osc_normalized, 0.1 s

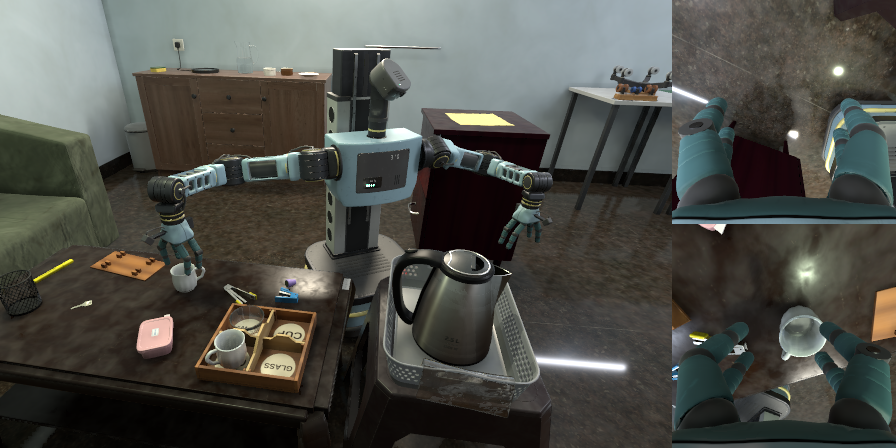R 214 -668 527, 0 0 -100, -80 -60 -1, 72, tips 19 -44 131, 19 44 131, -19 44 131, -19 -43 131. L 353 445 464, 0 0 -100, 0 -100 0, 112, tips 19 66 131, 19 -66 131, -19 -66 131, -19 66 131. Base. Camera 1157 -583 1117, -82 33 -47, 36 93 2

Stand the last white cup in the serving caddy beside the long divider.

[-0.015, -0.004, -0.001, 0.000, 0.000, 0.000, -0.27, 0.000, 0.000, 0.000, 0.000, 0.000, 0.000, 0.000, 0.000, 0.000, 0.000, 0.000, 0.000, 0.000, 0.000, 0.000, 0.000, 0.000, 0.000, -1.00, 0.000, 0.000, 0.000, 0.000, 0.000, 0.000, 0.000, 0.000, 0.000, 0.000, 0.000, 0.000, 0.000, 0.000, 0.000]
